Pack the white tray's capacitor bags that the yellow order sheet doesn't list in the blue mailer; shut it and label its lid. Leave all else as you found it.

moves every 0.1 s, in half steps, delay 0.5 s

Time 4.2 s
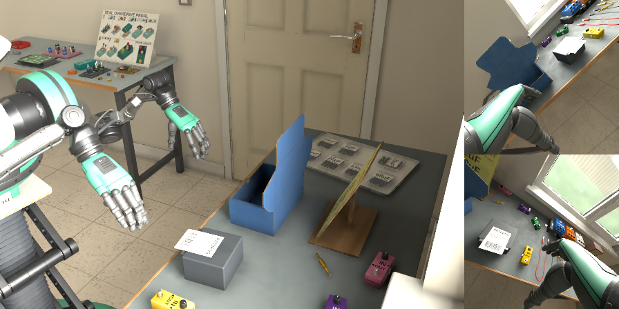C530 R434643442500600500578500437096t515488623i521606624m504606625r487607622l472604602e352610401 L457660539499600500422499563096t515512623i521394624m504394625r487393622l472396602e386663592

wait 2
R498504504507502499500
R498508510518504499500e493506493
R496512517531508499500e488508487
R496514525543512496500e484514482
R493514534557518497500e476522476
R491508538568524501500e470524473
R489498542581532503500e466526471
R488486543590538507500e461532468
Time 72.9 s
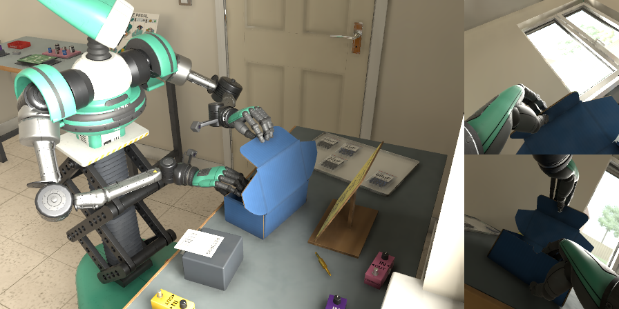C530 R496686519572567484560427467052t515514624i521581625m504580625r488581622l473583610e372671493 L514641515557546432471589536000t516460624i523447624m505448624r487450622l473449609e488655640

L507530496t500501500m500499500l500499500e499504499
L507530496i501498500m500499500r500499500l500497500e497506500
Ri499497501 L507528496t500499499i501498500m500499500r500499500l500496500e496508498
L507526496t500500499i501496500m500497500r500496500l500494500e496506498
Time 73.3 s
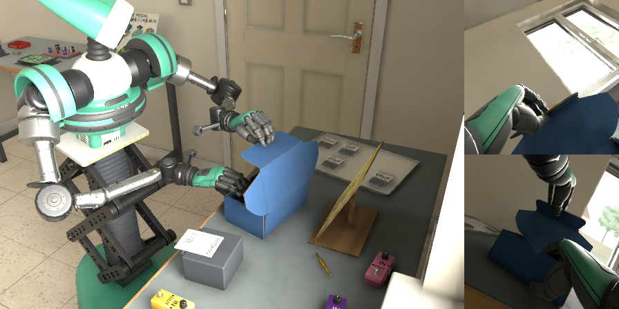C530 R496686519572567484560427467052t515514624i522581625m504580625r488581622l473583610e372671493 L515644514557546432472589536000t516461624i523447624m505447624r487449621l473449609e487657640

L506528497t500506498i501488500m500491500r500490500l500487500e494506500
Ri500497500 L506526497t500512498i499482500m500485499r500481499l499483500e494506500
L507524496t500513498i498486500m500485499r501483499l500488500e496506498
L507520496t500507500i497494501m500487500r501487499l500490500
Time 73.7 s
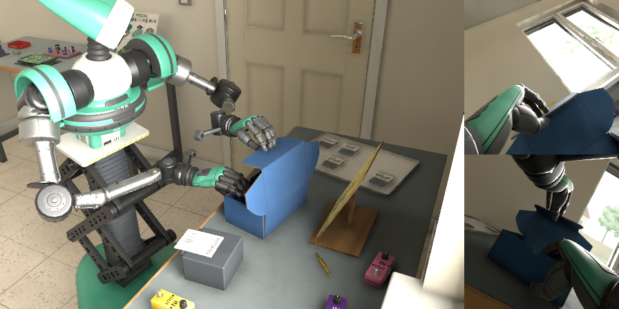C530 R496686519572567484560428467051t515514624i521580625m504580625r488581622l473583610e372671493 L515648513557546432472589536008t515467626i523445625m504444625r487446622l473448609e487658640

Ri500498499 L504518496r501498500l500494500
L504518496m499497501r500502500l499496500
L506514497i499502500m499504501
L504510499i499503500m500506501
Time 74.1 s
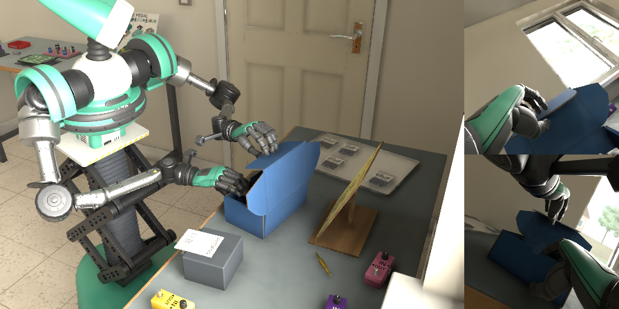C530 R496686519572567484560427467051t515514624i521580626m504580625r488581622l473583610e372671493 L516652513557546432471589536029t515475624i524431625m505431624r487432622l473432609e486659640

Lm500506500
Lm500506500
Ri501498500 Li500500499m500506499
hold
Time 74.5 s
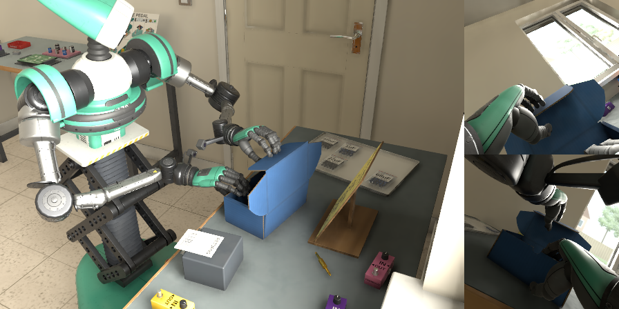C530 R496686519572567484560428467051t515514624i521580625m504580625r488581622l473583610e372671493 L517655512556546432471589536041t515479624i522426626m504421625r488426621l473425609e485660639

Li500499500m500505499
Ri500499500
Lm500504500
hold
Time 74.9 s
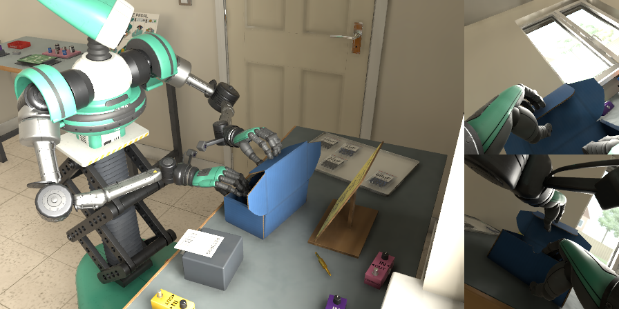C530 R496686519572567484560427467051t515514624i521580625m504580625r488581622l473583610e372671493 L517655512556546432471589536037t515479624i521429626m504425626r488427621l472425609e485660639

hold
R500500500500502500500 L499502501
R501500501500506500500 L494498505
R503498503500510500500 L485490513
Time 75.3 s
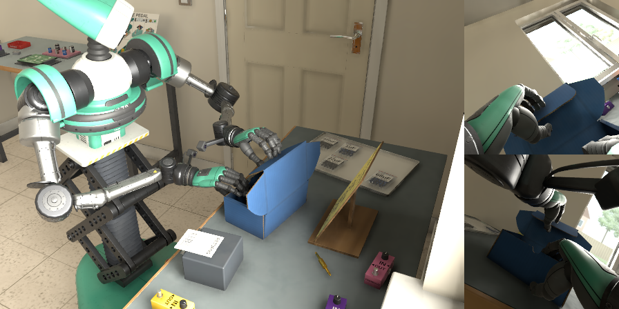C530 R496686519572567484560427467051t515514624i522580625m504580625r488581622l473583610e372671493 L517655512556546432471589536036t515479624i521428625m504428625r488427621l472425609e485660639

R503496503500514500500i499499500 L479484519
R501492499500518500500 L473478524500502503500m499501500
R499486496500520500500 L470472530498500504500t500502500i500498500m499498500r500498500l500498500
R488474487500516500500i500501500e506500500 L470468535497498508500m499497500e504480529
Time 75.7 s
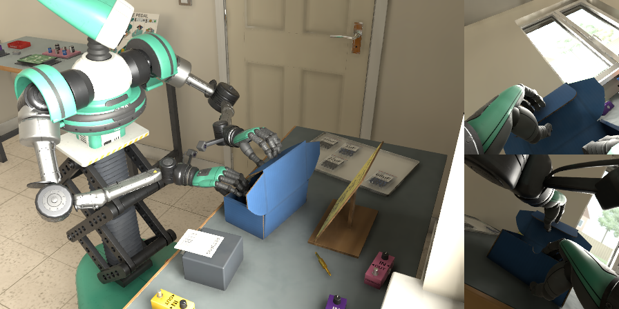C530 R496686519572567483560428466051t515514624i521580625m504580625r488581622l473583610e373671493 L516655513556546432471589536036t515479624i521428626m504429625r488427621l472425609e485660640

R474462475501512499500e489492485 L475466541495498513500m500496500
R461452457506510495500e470486473 L489468545491498517500
R454448447512508492500t500503500i500497500m500497500r500497500l500499500 L505476550488496522500
R454448434518510487500t500505500i500495500m500495500r500495500l500497500 L526490552486496526500
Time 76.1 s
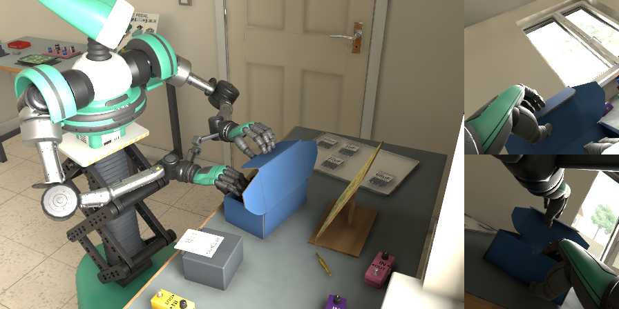C530 R497685519570567476556428460051t515514624i521579625m504580625r488581622l473583610e376674497 L511651517555547431470588536035t515479624i521428626m504430625r488427621l472425609e485658645

R453454427523512484500m500495500r500495500 L543500553483498529500
R454458423526514481500i500499500m500499500r500496500l500495500e442480472 L557508554482498530500
R456460421528514480500t500509499i500496500m500498500e443476473 L561510555480498532500
R464462425527512479500t500502500i500499500m500499500e451480479 L564510556480498532500
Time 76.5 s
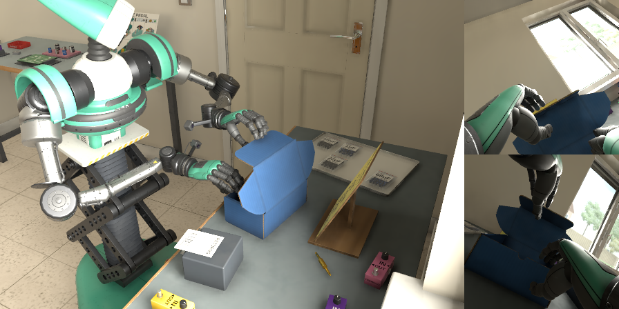C530 R491677512569567472550428453051t515514624i521580625m504580625r488581622l473583610e370671493 L508645526552549430460586531040t515481624i521426626m503426625r488425621l472423609e485653653

R475466431527510479500t500509498i500495499m500496499e461484487 L565512554479498530500
R492472437527508479500t500497500i500501500m499500500e476490492 L568516549479498530500
R506476444528506477500m500501500e490494498 L572518540480500532500
R518484449527504476500e501502501 L579522528480502532500
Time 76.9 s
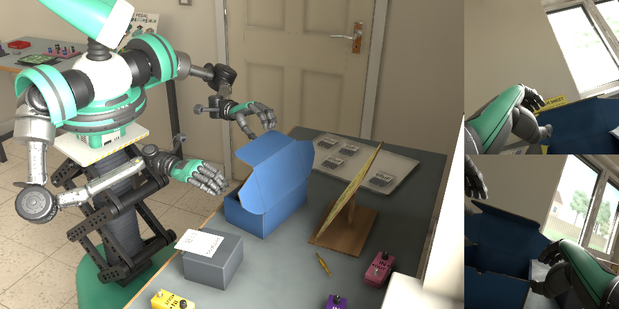C530 R481667497575562477537432437042t515518624i521576625m504575625r488576622l473578610e358667487 L517645537543550425442579520040t515481624i521426626m504426625r488425621l472423609e483645665

R525484453525502474500 L584524515477502531500
R529490458524500479500 L584528500477504531500
R533492462521498481500 L579526485480504529500e512546460
R536498468518496484500 L567520472482506525500e518540449
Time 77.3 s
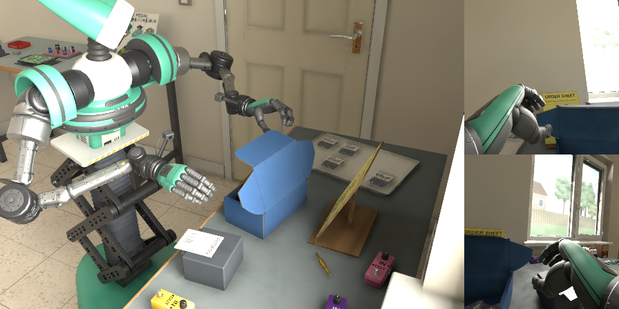C530 R477660483583554484523442422035t515524623i521573625m504573625r488575622l473577610e352664485 L531648548532546417425566508040t515481624i521426626m504426625r488425621l472423609e481636672

R535504473515496487500 L550516463485506519500
R534508480510494491500 L533512465489504515500
R530510486506494495500 L518508473494502508500
R520506490504496496500 L506500486
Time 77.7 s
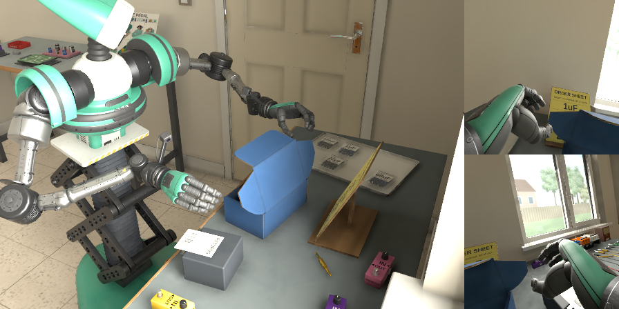C530 R483657474590542492513454412039t515520624i521574625m504575625r488575622l473577610e355666486 L547653549520539410412548502040t515481624i521426626m504426625r488425621l472423609e482643668

R513502494503498497500 L500498494
L500498500500500500500
hold
hold
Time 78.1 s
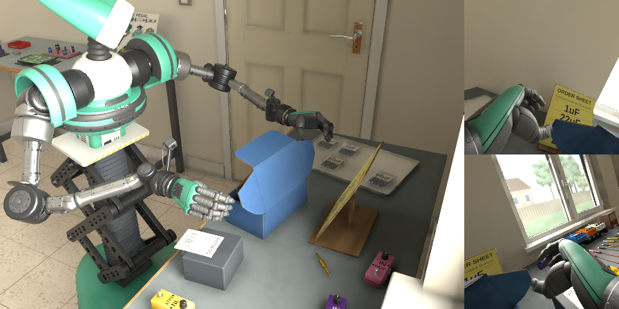C530 R491657469594534499513462409040t515520624i521574625m504575625r488575622l473577610e360667487 L557656542511532406406535501040t515481624i521426626m504426625r488425621l472423609e485649659

hold
R500500503 L494500500
R500500506 L490500501
R499500511 L484502501
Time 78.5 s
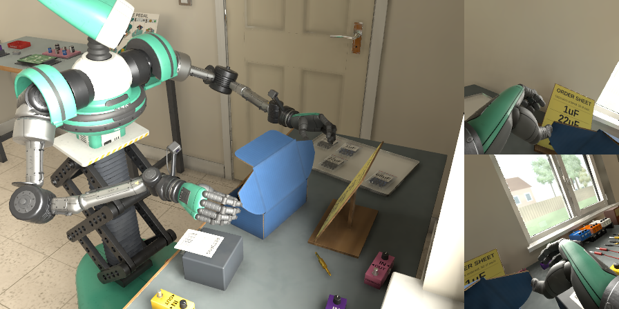C530 R493658467594533501514463408040t515520624i521574625m504575625r488575622l473577610e361668488 L558656541511531406406535501040t515481624i521426626m504426625r488425621l472423609e485649658

R501500516499500501500 L480502496
R503500519e504500499 L476502492
R507500520 L475502487
R513500520 L477502483
R514500522500498500500 L480500481
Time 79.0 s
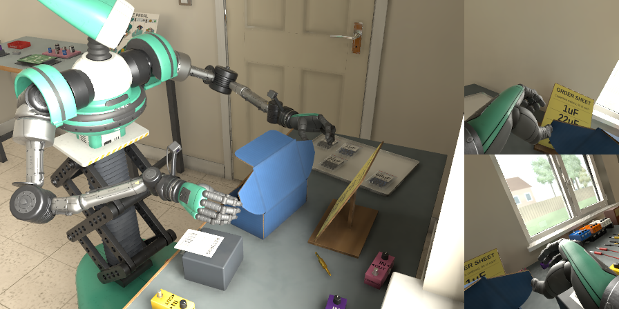C530 R493658468594533501514463408040t515520624i521574625m504575625r488575622l473577610e361668488 L556657541511531406406535501040t515481624i521426626m504426625r488425621l472423609e485649659

R515498519 L481498479
R512500513t500502500i500498500m500497500r500497500 L484500482t500497500i500503500m500503500r500502500l500503500
R508500509t500504500i500496500m500495500r500495500l500497500 L488500487t500495500i500506500m500505500r500505500l500505500
R505500506i500496500r500495500 Ll500505500
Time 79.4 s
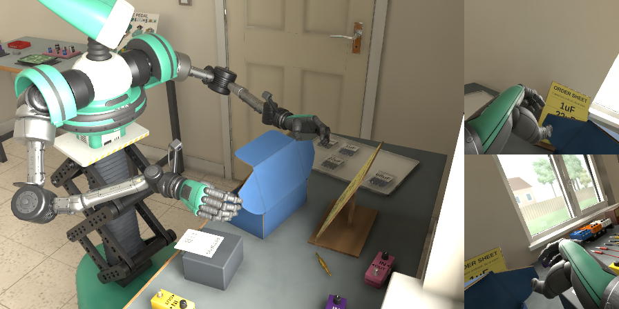C530 R494658472594534501514463408040t515520624i521574625m504575625r488575622l473577610e363669489 L551657539511531406406535501040t515481624i521426626m504426625r488425621l472423609e484650659

Rt500503500i500496500m500495500r500495500 L497498497t500496500i500506500m500505500r500504500l500505500
Rt499503500i500496500m500495500r500495500l499497500 Lt500497500i500506500m500505500r500504500l500505500
Ri500496500m500495500r500495500l499497500 Lt500497500i500506500m500505500r500504500l500505500
Rt500503500i500496500m500495500r500495500l500497500 Lt500497500i500506500m500505500r500504500l500505500
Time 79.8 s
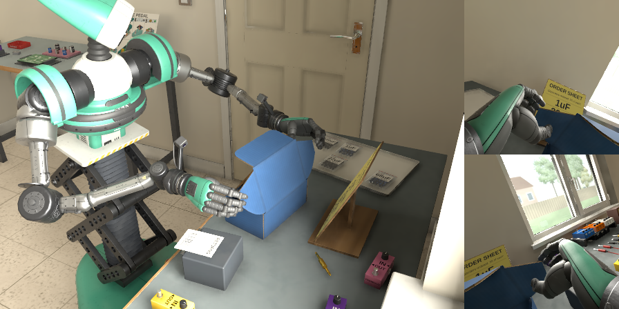C530 R497658476594534502515463408038t515521624i521573625m504573625r488573622l473577610e366670490 L548658535511531406406535501037t515480624i521427626m504427625r488426621l472425609e484652657

R499500501500502500500t500503500i500496500m500495500r500495500l500495500 L499500501500498500500t500497500i500506500m500505500r500504500l500505500
R497500503i500496500m500495500r500495500l500495500 Lt500497500i500506500m500505500r500505500l500505500
R497500503500502500500t500503500i500496500m500495500r500495500l500495499 L499500501500498500500t499496500i500506500m500505500r500505500l500505500
R497500503t500503500i500496500m500495500r500499500l500494499 L497500503t499496500i500506500m500505500r500505500l500505500
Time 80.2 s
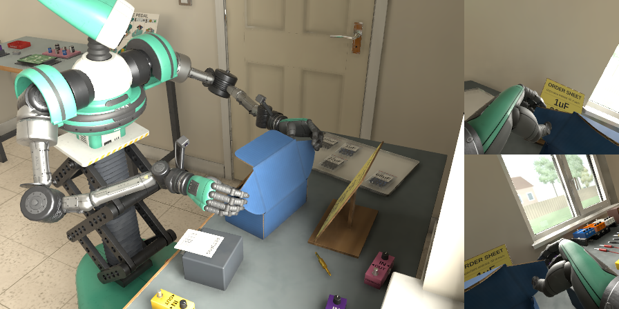C530 R498658476594534502515463409028t515525624i521568625m504567625r488567622l473573610e366670490 L547657535511531406406535501026t515475624i521435626m504434625r488431621l472431609e484652657

R497500506500502500500t500503500i500496500m500495500r500501500l500494500 L494502503500498500500t500496500i500506499m500505500r500505500l500505500e501496504
R495502507500504500500t500504500i500495500m500495500 L494502503500496500500t500496500m500505500r500501500l500505500
R494502508500504500500t500504500i500495500m500500499l500495500 L493502504500494500500t500501500i500503500m500505500r500499500l500505500
R492502510500506500500t500504500i500495500m500501499l500494500 L491502505500494500500t500496499i500501499m501501499r500502499l500507500
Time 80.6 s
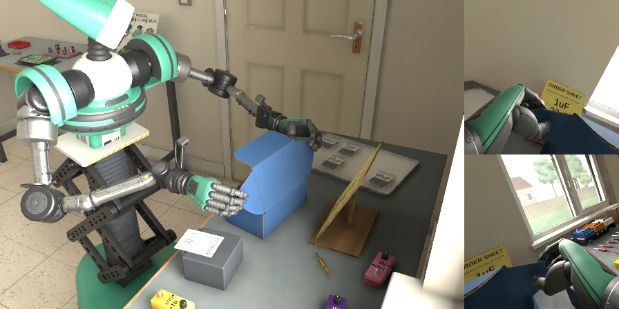C530 R497658476594534501514463408019t515528624i521563625m504561625r488561622l472567610e366670491 L547658535512531406406535500016t516472624i521442626m504440625r488436622l472437609e484652657

R492504512500508500500t500504500i500495500l500494500 L488502505500492500500t501487496i500507497m501502498
R494504514500512500500t500504500i500495500l500495500e506508513 L486502505500490500500t503477492i499511495m501504497r500503499
R494504517500516500500t500504500 L484502503500484500500t503476491i499510496m500506497r500504499
R495502521500520500500t500504499i500497499m500499500r500498499l500498500 L483502502500480500500i499510496m500507497r501505498l500501500
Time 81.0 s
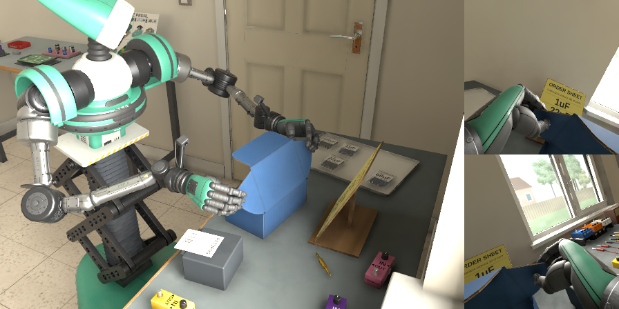C530 R497659477594534499512463408011t515532624i521558625m504556626r488561622l472561609e366671492 L546658535514531406406535498006t515468624i521449625m504445626r488439622l472444609e484652657

R496504522500522500500t501513495i500492496m500496499r500497499 L479504498500478500500i499511495
R499502525501524499500t503521491i499487494m500494498r500496499 L478502496500476500500t503479492i499513495m501508497l500501500
R503502527501522499500t503521491i499487494m500494497 L475502493500478500500i499513494
R504502529500518500500i499486494m500493497r501496499l500498500 L475502490499482501500i498515493m500508496r500501500
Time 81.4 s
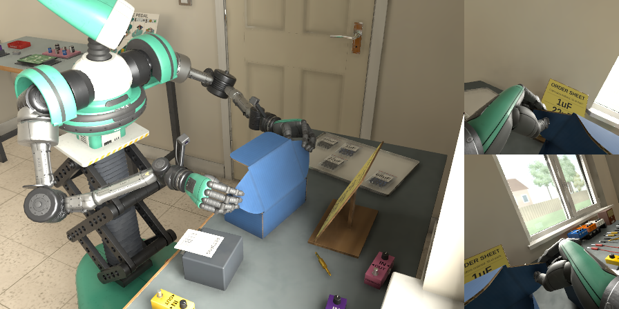C530 R495660479594534492506462407006t515535624i521554626m504558625r488562622l472554609e368673495 L544659537520531407407535492001t515465623i521451624m504446625r487439622l472450609e482654658

R507500529500514500500i499485493r501496499 L475500487500486500500
R510498532501512499500t503517493i499483493 L474500483500488500500i493515493m500506498e497520473
R513500532501508499500m501496499r500499500 L473498482500492500500
R516500529500506500500 L474500480500494500500i495518492m501503499r500501500
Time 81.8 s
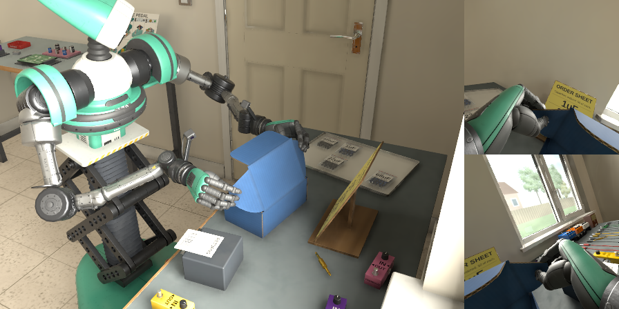C530 R494660483591533477491463408000t515540623i521552625m504556625r487560622l472553609e373678502 L541659537535532412409535477000t515462623i522450625m504447625r488442620l472451609e480659654

R517498528499504499500t496518492i491484492e528496516 L477498480500496500500
R517498528499504499500e525496513 L478500479500496500500i497518492m500499500
R516498526 L480500481
R513500520499500501500t502519492i503481492m500499499r500499500 L482500484500500500500
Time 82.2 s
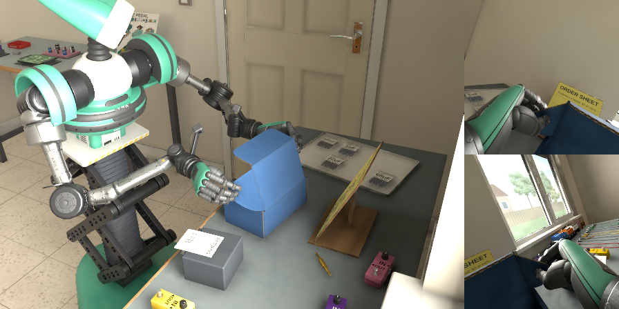C530 R495661488589533468481464409000t518541623i526554626m504552623r488556620l472551609e379679508 L537659535544532416412535467000t517462623i523449626m504451624r488443621l472451609e479663650

R513500518t502518492i504482493 L485500484500500497500t497480492i494518492m500502499r500501500
R512500513501498501500 L488500487
Rt498516493r500499500
R507498510500496500500t494515494 L492500491500504500500
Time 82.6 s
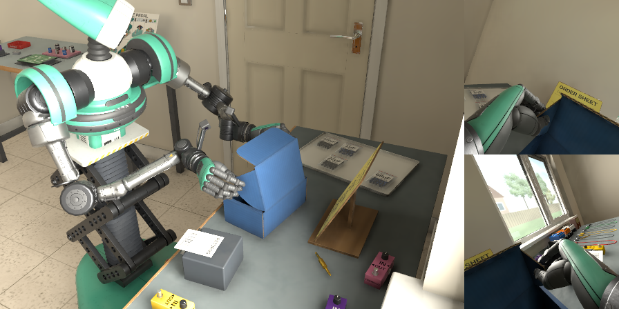C530 R498660493587532464476464410000t516540623i516555626m504551623r488556621l472551609e384679512 L533659532548532418414534463000t519463624i524448626m504452623r488444621l472451609e478666645

hold
R505498509t491515493m500501500r500499500
Lt496481492r500501500
hold
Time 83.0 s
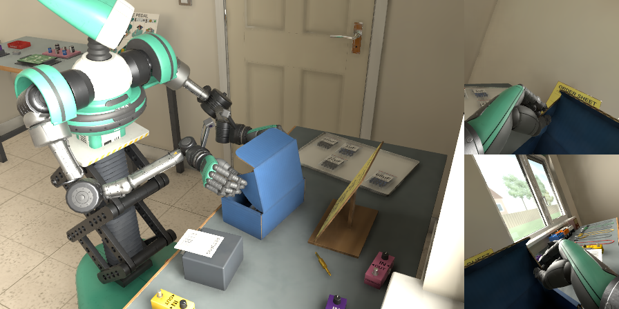C530 R499661495586533462474464410000t522541623i522558627m504550622r488555621l472551609e386679513 L532659531550531419415535461000t520463624i523446627m504453622r488445621l472451609e478668643

hold
Rt490513495i497481493r500499500 Lt495484494i496519492
Rt490512495m500501501 L491500490t495485494i497518492
R505500509t490511496i498482493 L488502489t494486494
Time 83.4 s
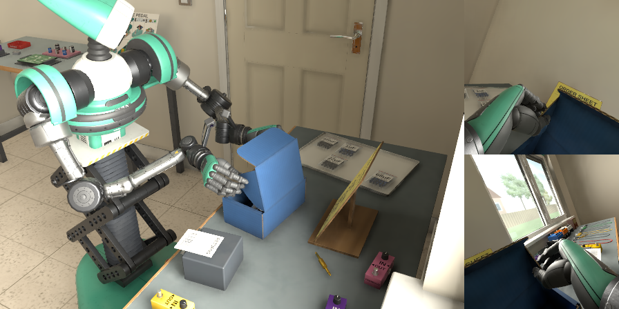C530 R499661495586533461474464410000t522541623i523558627m504550622r488554621l472551609e386679514 L532659531550531419415535460000t520462624i523446627m504453622r488445621l472451609e477668643

R504500510 L484502488t492483494m500499501
R502502511499492501500t492510496 L482506489t492483494i491514494
R501504513497492503500t491509496 L481508491
R499508514 L481510493t493485495
R498510515497494503500 L482512498
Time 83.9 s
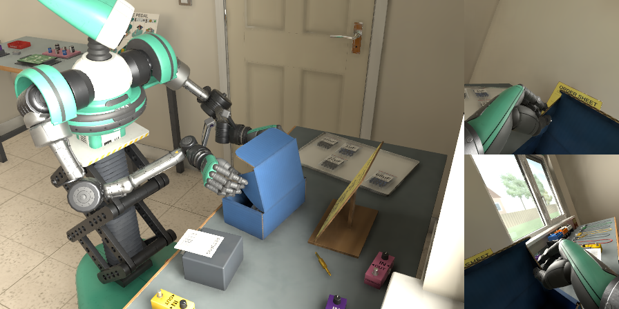C530 R499661495586533461473464410001t519540623i520560627m504551623r488553621l472551609e386679514 L532659531550531419415535460000t522465624i529448626m504453622r488446621l472451609e477668643

R498514515 L483516499503504500500
R498516515498494504500 L483520499
R498520515498494504500 L484522501t496488496m500501499
R498522515497494506500 L487526501
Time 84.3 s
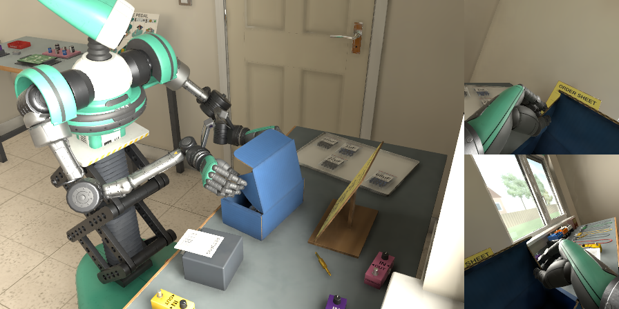C530 R498662495586533462474463411001t519540624i521560627m504552623r488553621l472551609e385679514 L529660531550531419415535460000t518463624i522445627m504452623r488446621l472451609e476669643

R498524513 L487526501e499498511
R498524510498494504500 L490526501e499496511
R498522507498494504500 L493526501e498498510
R498520504500494506500 L496524501
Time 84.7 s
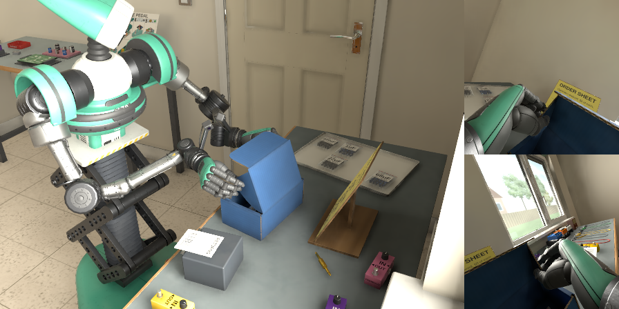C530 R496664497586534461475462411002t517538624i521560627m504552623r488553621l472551609e383680514 L527663532551530419415535460000t517463624i522444627m504452624r488446621l472451609e475670645

R497516500500494506500 L499520501
R497510497 L503514503
R497506497 L504510502
R500504497 L503508500
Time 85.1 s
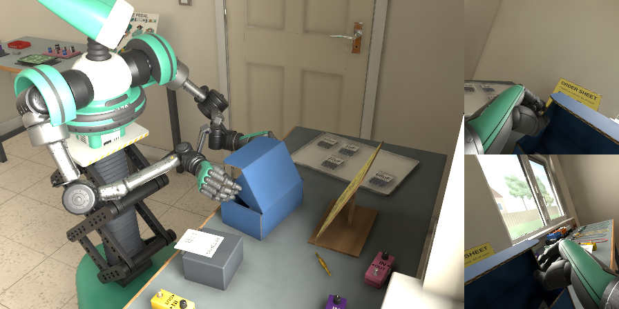C530 R494668498585534461476461411004t516537624i521560627m504552623r488553621l472551609e381681514 L525666534551530419415535460000t516463624i522444627m504452623r488446621l472451609e474669647

L500506500t498488495i497519492
Rt498512496
Li498520491
hold
